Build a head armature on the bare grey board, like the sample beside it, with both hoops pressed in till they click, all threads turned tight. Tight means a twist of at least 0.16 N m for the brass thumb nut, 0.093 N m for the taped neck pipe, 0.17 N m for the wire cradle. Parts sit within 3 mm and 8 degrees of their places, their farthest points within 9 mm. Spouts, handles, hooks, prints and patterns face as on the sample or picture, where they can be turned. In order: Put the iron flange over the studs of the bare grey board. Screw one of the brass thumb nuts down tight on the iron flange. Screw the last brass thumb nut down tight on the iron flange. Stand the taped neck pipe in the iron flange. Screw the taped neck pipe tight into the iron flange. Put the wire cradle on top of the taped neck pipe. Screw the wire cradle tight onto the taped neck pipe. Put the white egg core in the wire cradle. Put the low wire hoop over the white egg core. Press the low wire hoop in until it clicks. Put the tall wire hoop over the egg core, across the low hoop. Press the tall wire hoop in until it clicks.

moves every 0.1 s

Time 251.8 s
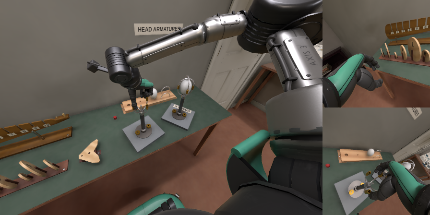C544 R482579338502600500536500593064t513507624i524586626m507587625r490540566l479539560e554504317 L345613214484592537592527473035t515478624i524428625m506428626r490460566l478461560e426538133 E473538

R500500501500520500500
R500500500500510500500
R500500500500504500500t505501501m499499500
hold
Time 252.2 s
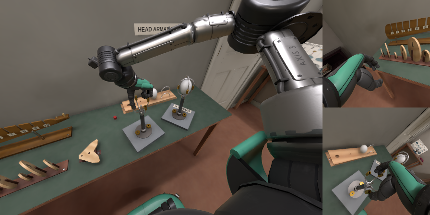C544 R482579338502600500552499585065t512507624i524586626m507587625r490540566l479539560e550505318 L345613214484592537592527473035t515478624i524428625m506428626r490460566l478461560e426538133 E473538

Rt506501501
hold
Rt504500500r500500499
Rt503500500l500500499
Rr500500498
R499500500500499500500
R499499500500494500500t503499500i500502500m500501500
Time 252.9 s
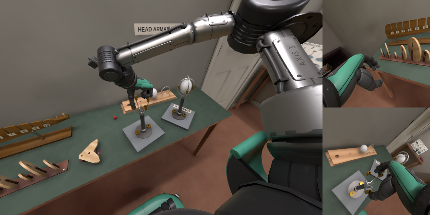C544 R482579338502600500551499586065t512506624i524586626m506587625r490540565l479539559e550505318 L345613214484592537592527473035t515478624i524428625m506428626r490460566l478461560e426538133 E473538

R500498500500488500500t503496500i500505500m500504500r500500501e509496498
R500495500500484500500t503494500i500507500m500506500l500500501
R500490500500484500500t502494500
R500479502501489500500
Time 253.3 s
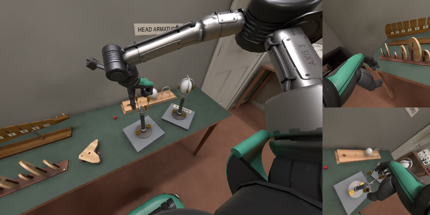C544 R482577338502600500534500594076t515502624i524592626m506592625r490540566l479539559e555503317 L345613214484592537592527473035t515478624i524428625m506428626r490460566l478461560e426538133 E473538

R500470507502494500500
R497471523506495501500e507491494
R496480540511494501500e504496497
R498495552513492499500e501503501
